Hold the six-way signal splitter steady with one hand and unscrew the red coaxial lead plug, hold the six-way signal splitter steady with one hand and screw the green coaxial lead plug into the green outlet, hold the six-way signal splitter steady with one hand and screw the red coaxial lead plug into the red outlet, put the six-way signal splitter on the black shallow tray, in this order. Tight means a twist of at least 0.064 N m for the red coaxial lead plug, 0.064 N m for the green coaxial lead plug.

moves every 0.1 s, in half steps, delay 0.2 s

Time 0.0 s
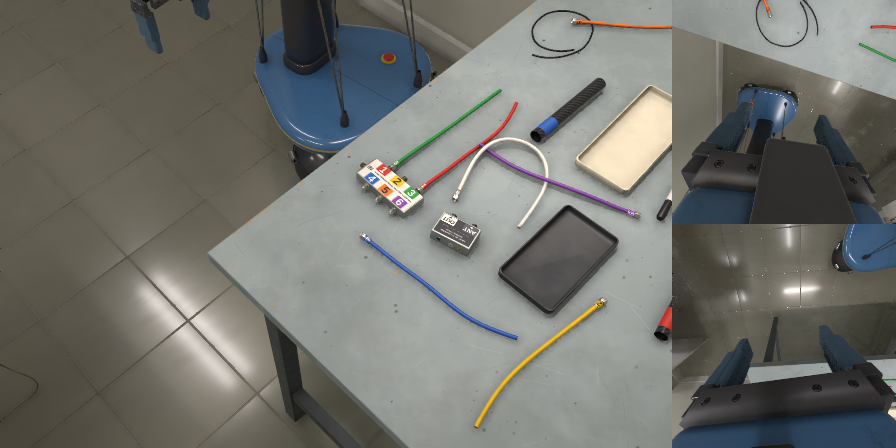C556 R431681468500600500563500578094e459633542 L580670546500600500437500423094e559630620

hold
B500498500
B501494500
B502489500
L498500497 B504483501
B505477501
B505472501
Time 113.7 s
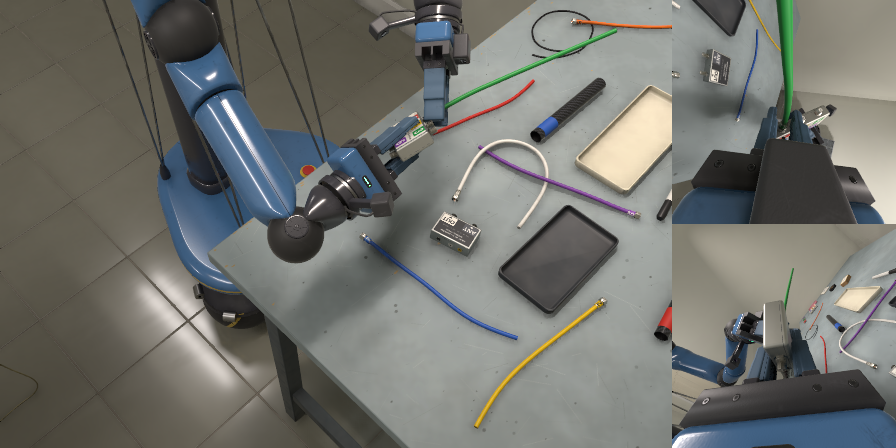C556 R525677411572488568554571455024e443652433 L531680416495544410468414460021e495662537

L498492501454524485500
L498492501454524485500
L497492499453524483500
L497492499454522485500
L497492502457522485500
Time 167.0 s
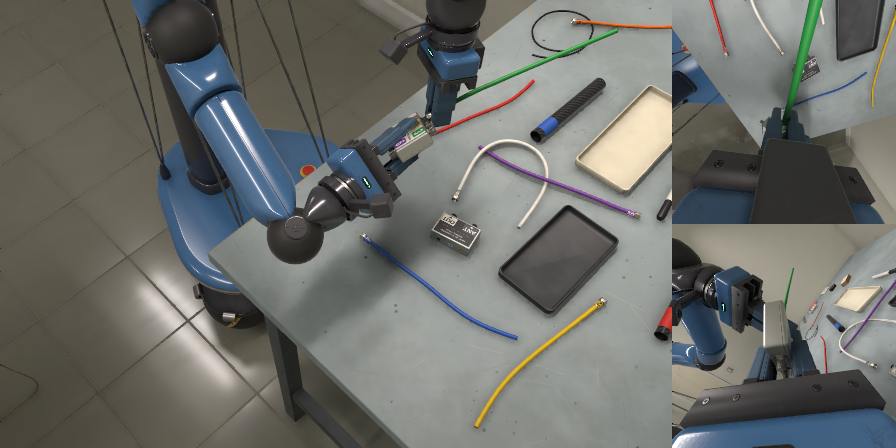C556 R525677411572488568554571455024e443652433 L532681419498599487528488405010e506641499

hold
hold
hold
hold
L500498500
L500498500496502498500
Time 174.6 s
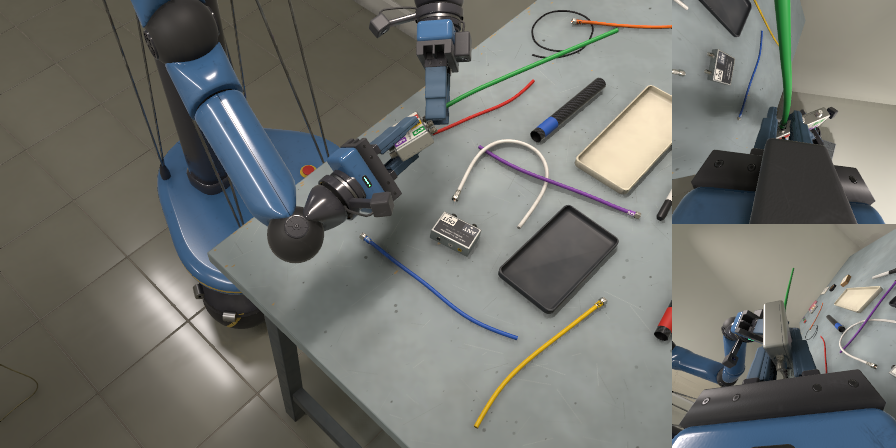C556 R525677411572488568554571455024e443652433 L532679416496547412469415457021e495662536

L498494501454524485500
L498492501454524485500
L497492499453524483500
L497492499453524483500
L497490502456524484500
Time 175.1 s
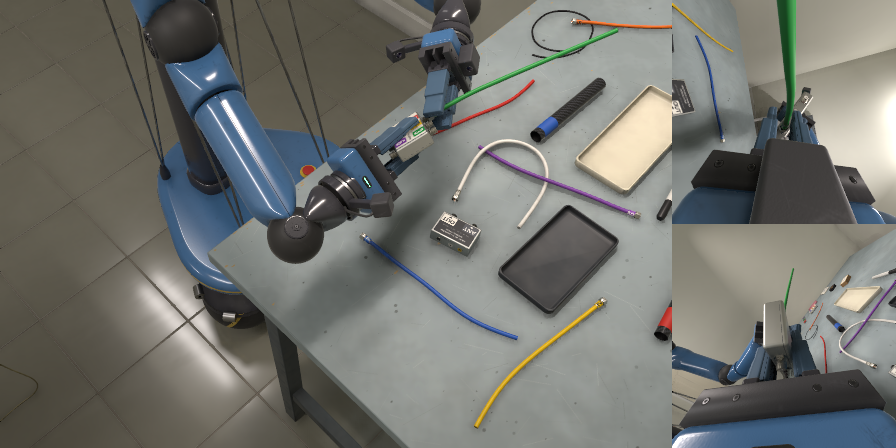C556 R525677411572488568554571455024e443652433 L531678416477506403452413506021e498662537

L497490502457522485500
L497492502466516489500
hold
hold
L497498502499500498500
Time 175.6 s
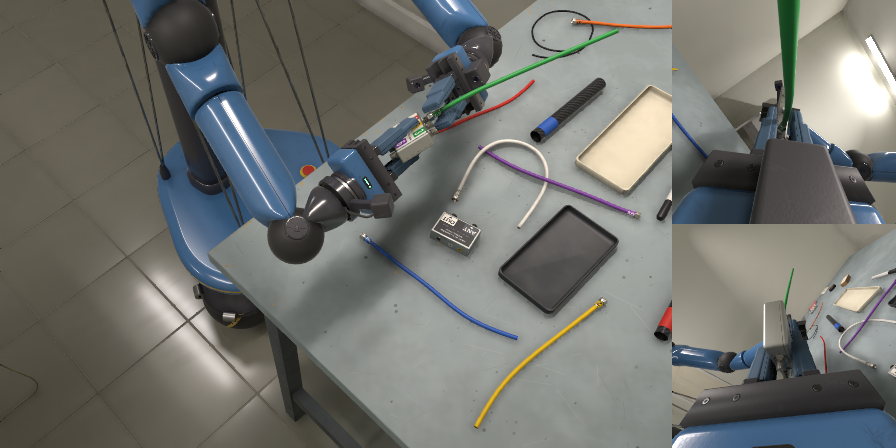C556 R525677411572488568554571455024e443652433 L531676416459476412446429545021e510654524

hold
L500500500
hold
hold
hold
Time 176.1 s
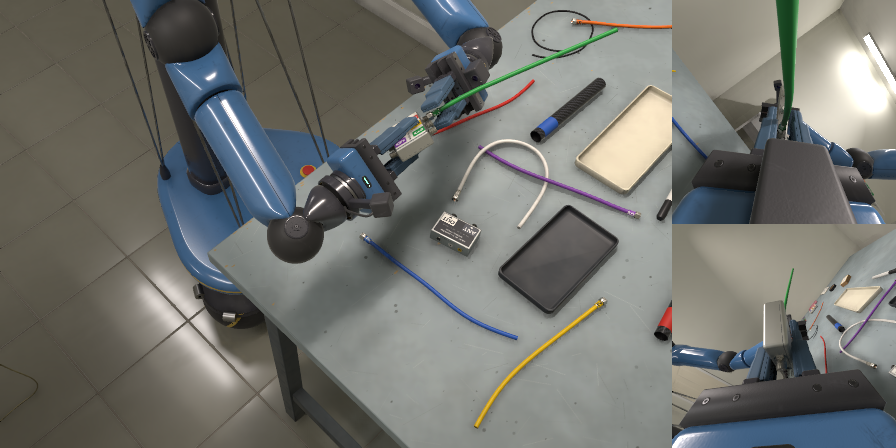C556 R525677411572488568554571455024e443652433 L531676416459475412446429546021e511654523

L498498501500500500479
hold
hold
hold
R500498500
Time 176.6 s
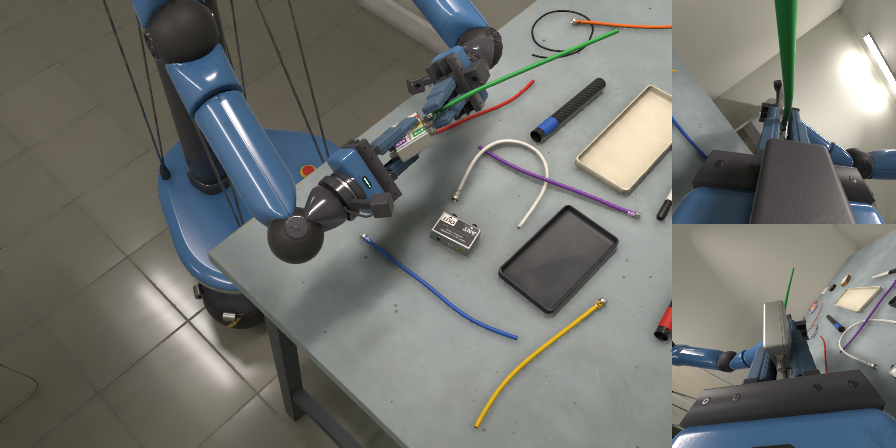C556 R525677411572488568554571455024e443652433 L530676416459475412446429545011e511654523

hold
L498500501503500501500
L498500501516492506500
L498500501531484511500
L498500501538480514500
L498500501542478516500
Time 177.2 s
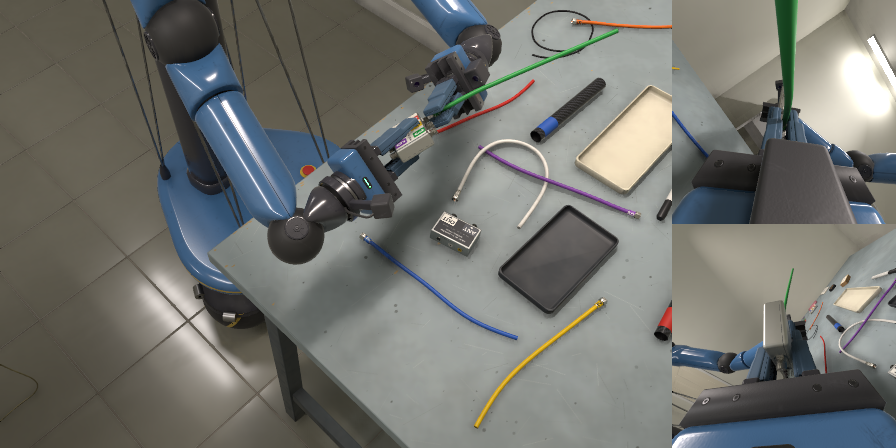C556 R525677411572488568554571455024e443652433 L531676415461480410446426540010e508656526

L500502500544478516500
L502504499547476517500
L502504499547476517500
L501504497545476518500
L502502499544476516500
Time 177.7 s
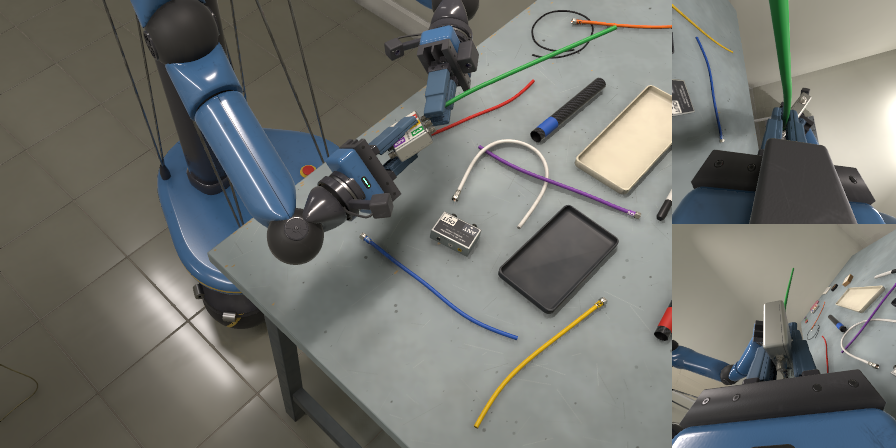C556 R524677411572487568555571456024e443652432 L531677415483516403454411494010e496662538

L500504500548474519500
L500506500558470522500
L501508502563466523500
L502508506559468521500
L500508507550472517500
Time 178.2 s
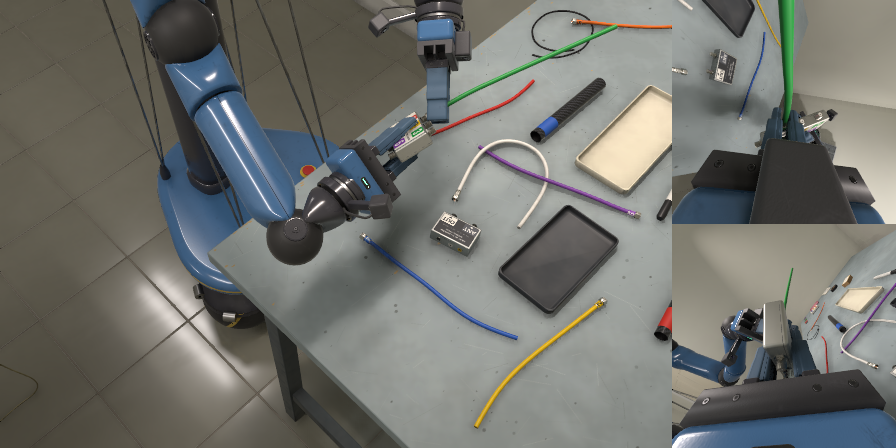C556 R524677411572487568555571456024e443652432 L532679416500558419477421443010e496661533

L500504507531482511500
L499500503512494504500
hold
hold
hold
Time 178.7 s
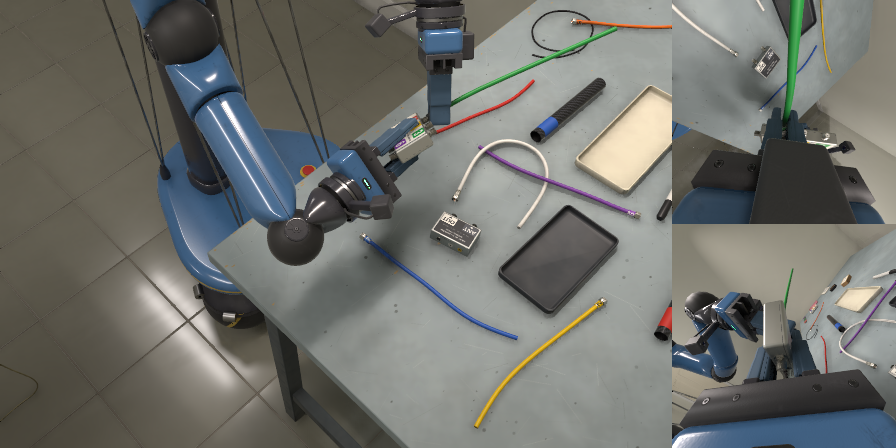C556 R525677410572488568554571455024e443652432 L533681417505584446501446416010e500655519

L498500501
hold
L498500501501500502500
L498500501512494504500
L498500501527486508500
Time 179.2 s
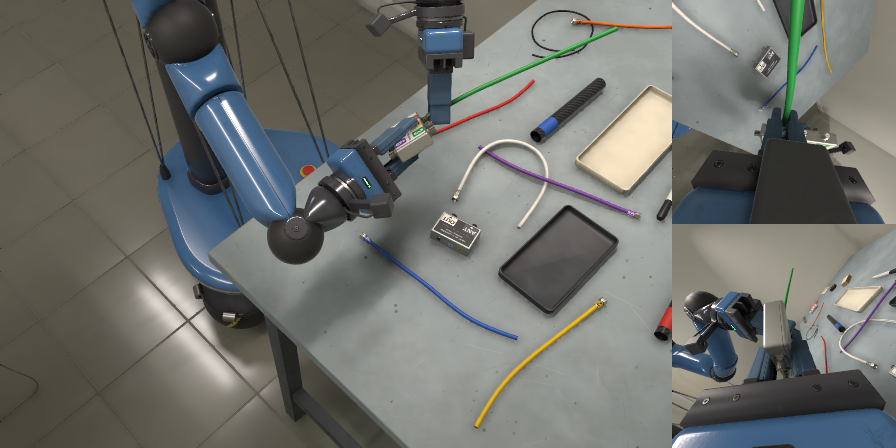C556 R525677411572488568554571455024e443652433 L533681417505584446501446416010e500655519

L498502501542478516500
L498502504554472520500
L498502504556470520500
L497502507556470520500
L497500509550472517500
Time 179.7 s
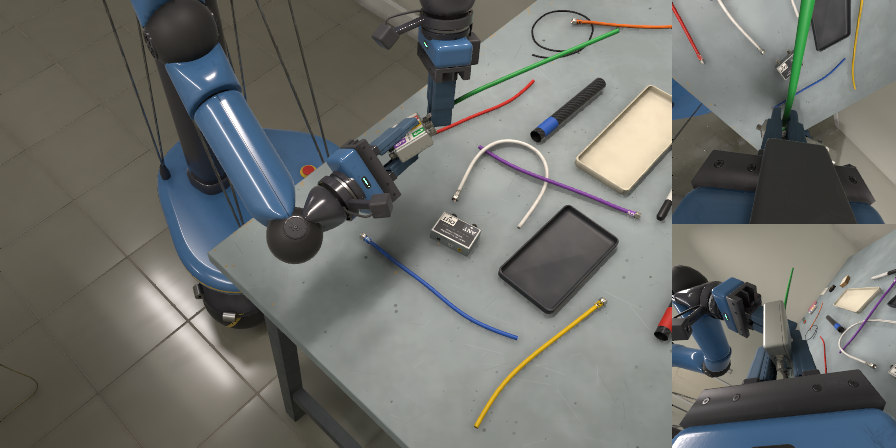C556 R525677410573488567554571455024e443652433 L533681418501597474519474405010e504646505

L497496509540478514500
L497496507527486508500
L499496506
L502496503501498502500
L505494504
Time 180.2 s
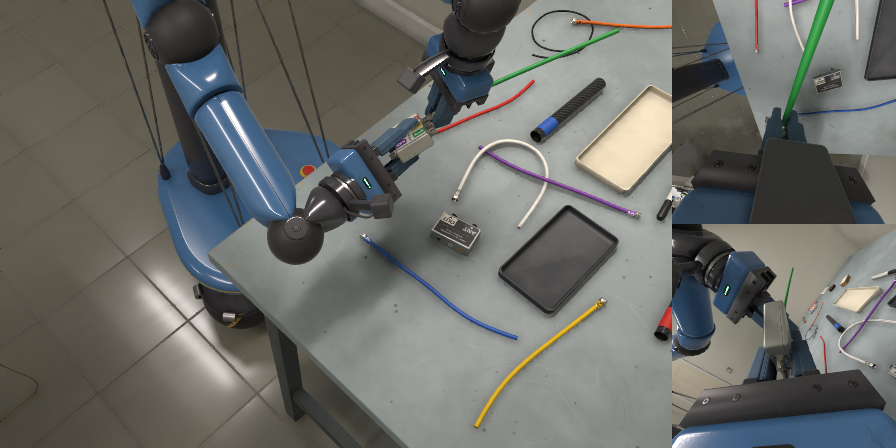C556 R525677410572488568554571455024e443652433 L532681420488598515541519411010e511623486

L507494503
hold
hold
hold
L508494504
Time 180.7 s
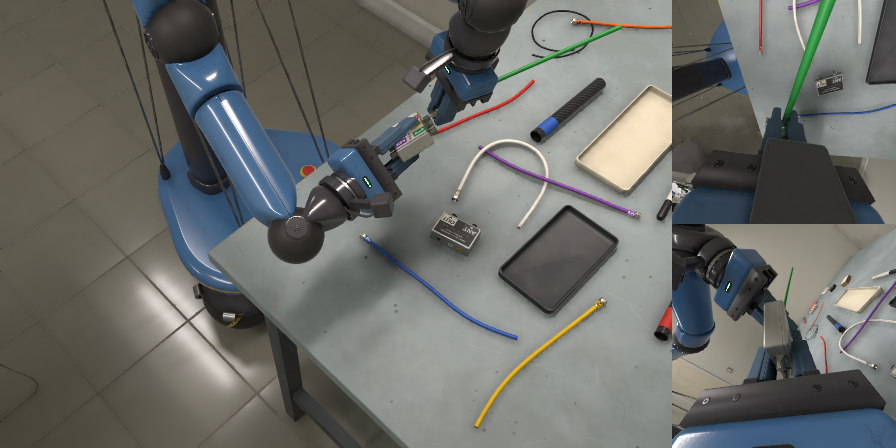C556 R525677411572488568554571455024e443652433 L533681421487598515542520411010e512623486

R499500503497502499500 L516492506499504498500
R501504504491506497500 L514496503487510494500
R503508508484508494500 L506500498472514490500
R504512509476512492500 L501500497466516489500
R504516514469516489500 L501498497466518489500
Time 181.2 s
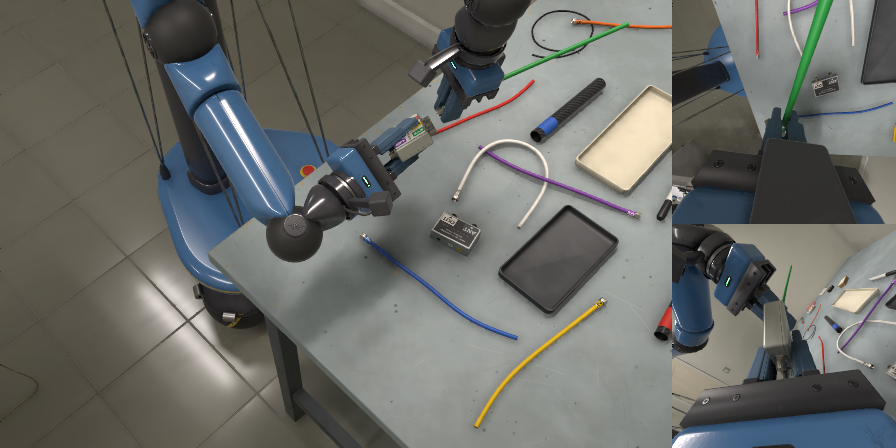C556 R525678411574489567554569452024e442653434 L536680421489599512539515409010e512626488

R504516514465518487500 L501500497468518488500
R506518513465520487500 L501500497466518489500
R508520512463520488500 L501500494466518489500
R506520513462520486500 L501500494466516489500
R506518513462520486500 L499498496466516489500
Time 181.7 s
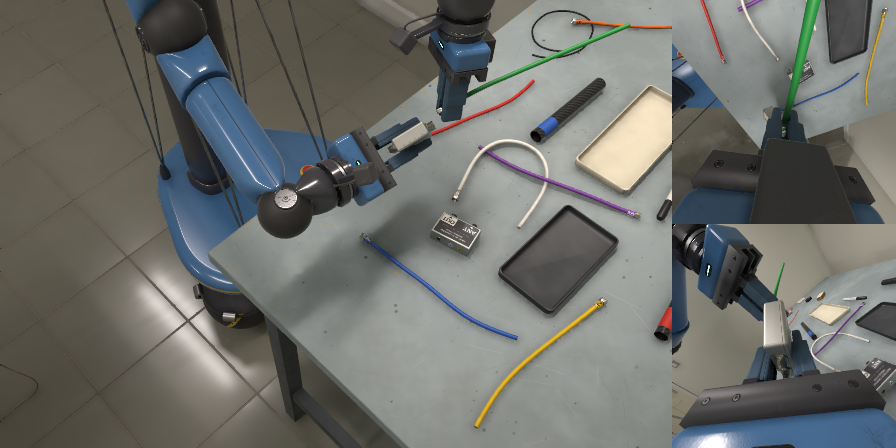C556 R527683414584501555549542424024e434660447 L536680420500597477520477405010e506645505

R506518513465518487500 L501496497466518489500
R504516509466518489500 L501496497466518489500
R503514508470516491500 L499496496465516487500
R503510508477512491500 L498496497465516487500
R502506506483510492500 L499496498466518489500
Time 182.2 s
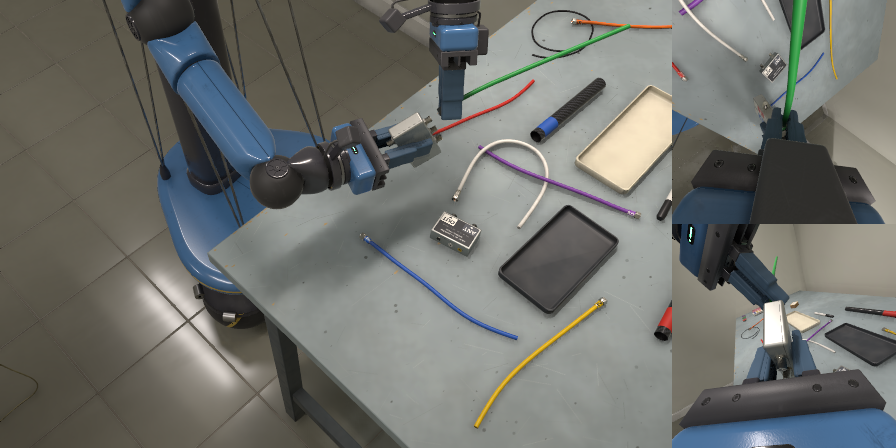C556 R528688417592507539538510408024e429663457 L536679418504586450503450414010e502653517

L498496497466518489500
R499500503 L495496496469516489500
R500500500500500500500 L493500497481510493500
R500500500 L492502498
L494502499
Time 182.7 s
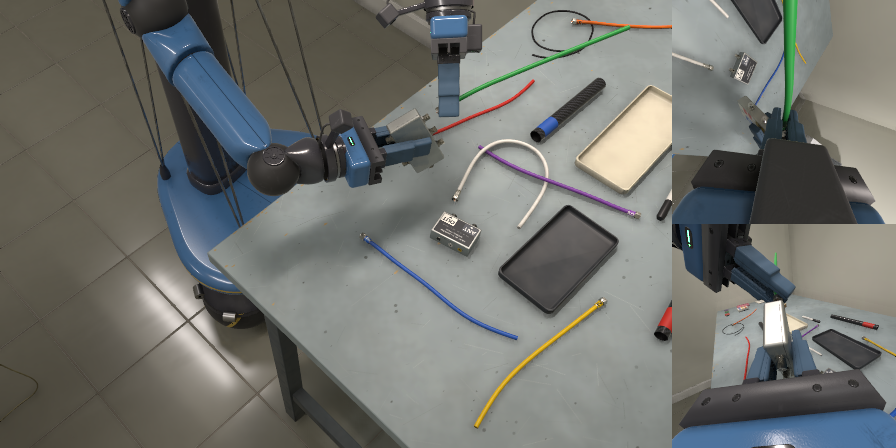C556 R529690418595507531531496405024e426664461 L536678417502564424482425436010e498660531

hold
hold
hold
hold
hold
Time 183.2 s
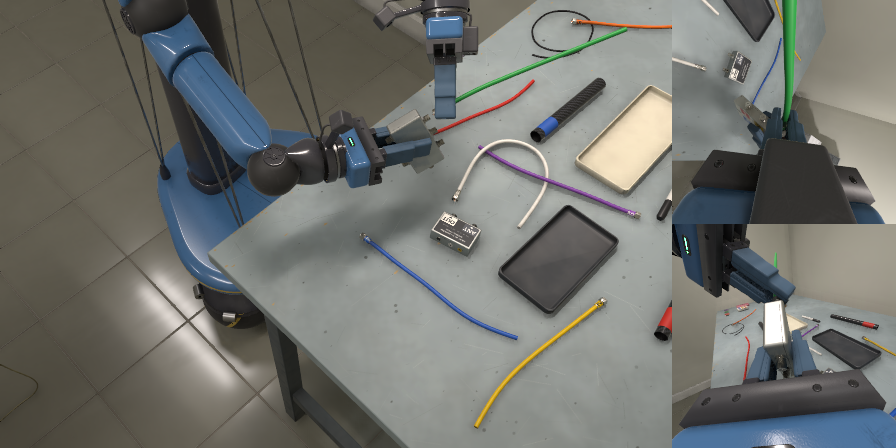C556 R529690418595507531531496405024e426664461 L535679417501564423482424437010e497660531

L498500501
L499502503499500503500
L498502501
L498502501
hold
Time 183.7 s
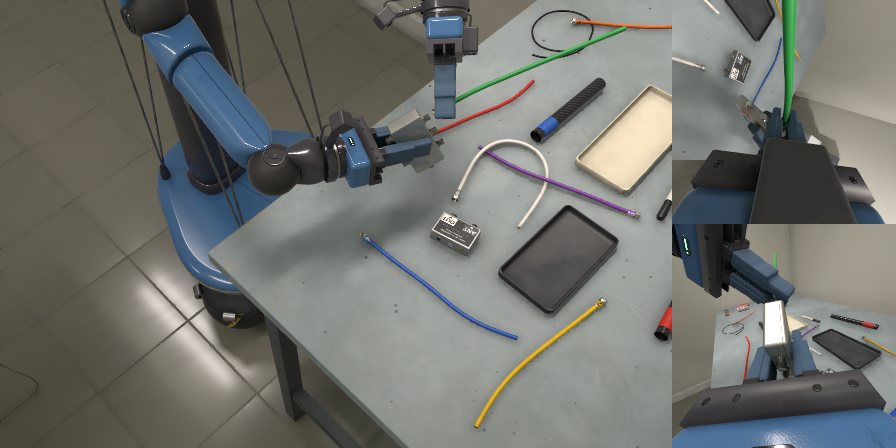C556 R529690418595507531531496405024e426664461 L535679417501563423482424437010e498660531

L498500501
hold
hold
hold
hold
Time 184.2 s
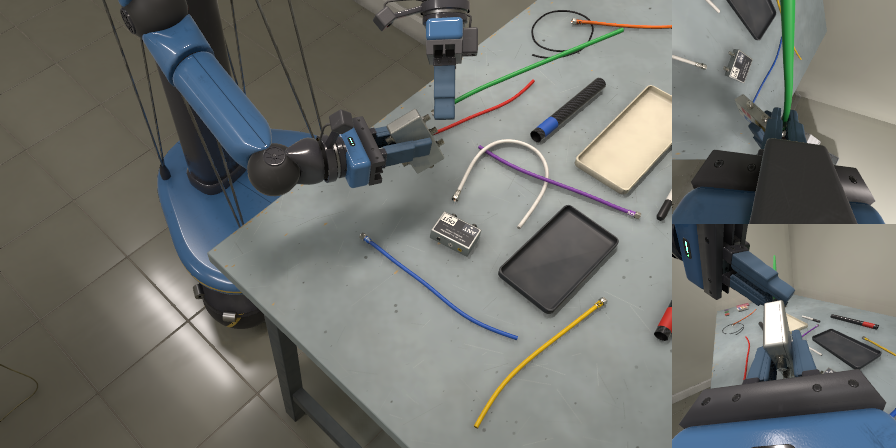C556 R529690418595507531531496405024e426664461 L534679417501563423483424437010e497660531

hold
L497500499
L494502499500502500500
L493502500
L493502500
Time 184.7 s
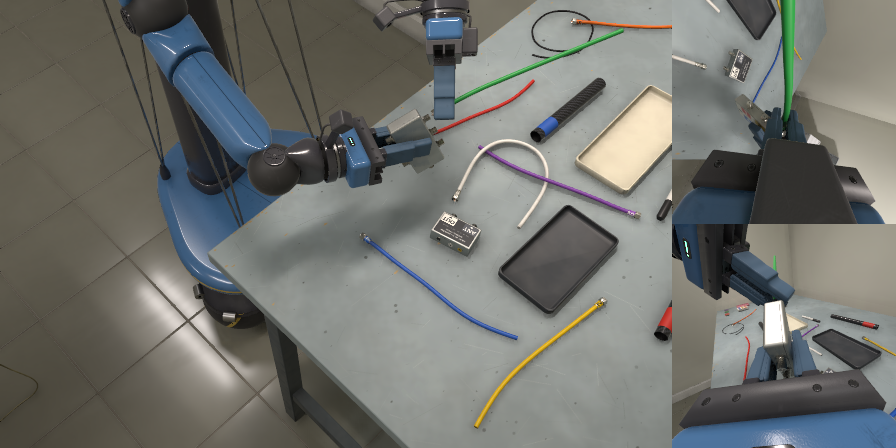C556 R529690418595507531531496405024e426664461 L534679417501563423483424437010e497660531

L493502497
L494502499
L496500501
hold
hold
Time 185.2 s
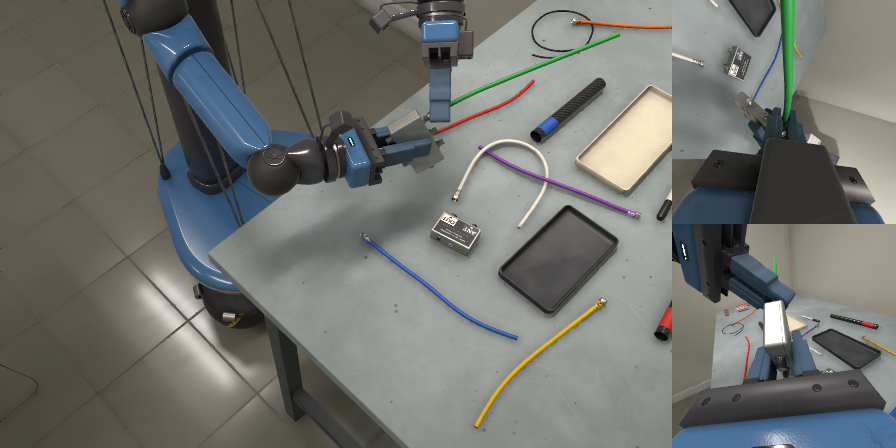C556 R529690418595507531531496405024e426664461 L533680417500563423482424438010e497660532

L499500498488506496500
L499498498472514490500
L497496499460522486500
L496496498453526483500
L496496498450526483500
